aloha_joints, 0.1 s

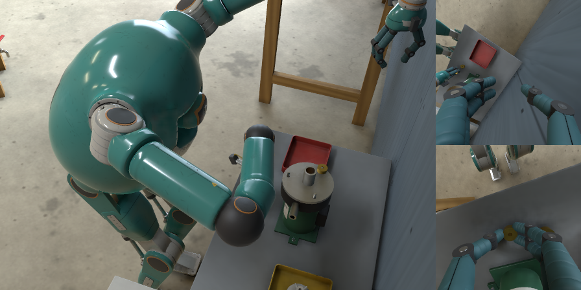R joints 104 46 -88 126 77 -78 29, 348 -54 17, 1 -1 -100, 26 97 0, 13, tips 0 -15 144, 12 15 146, -12 15 145. L joints 142 53 -97 54 -62 104 61, 600 202 375, 0 0 -100, 87 50 0, 41, tips 0 30 145, 12 -29 146, -12 -29 146. Torso joints 402. Base. Camera 521 -858 1098, -22 65 -73, 94 34 1
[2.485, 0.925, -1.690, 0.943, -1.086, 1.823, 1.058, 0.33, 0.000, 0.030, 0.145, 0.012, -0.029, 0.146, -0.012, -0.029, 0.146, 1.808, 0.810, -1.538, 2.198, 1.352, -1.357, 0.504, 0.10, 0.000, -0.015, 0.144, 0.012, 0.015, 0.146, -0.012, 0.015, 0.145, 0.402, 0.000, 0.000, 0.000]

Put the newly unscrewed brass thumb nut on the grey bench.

[2.485, 0.926, -1.691, 0.943, -1.086, 1.823, 1.058, 0.33, 0.000, 0.030, 0.145, 0.012, -0.029, 0.146, -0.012, -0.029, 0.146, 1.806, 0.811, -1.537, 2.201, 1.351, -1.358, 0.515, 0.10, 0.000, -0.016, 0.144, 0.012, 0.016, 0.146, -0.012, 0.016, 0.145, 0.402, 0.000, 0.000, 0.000]
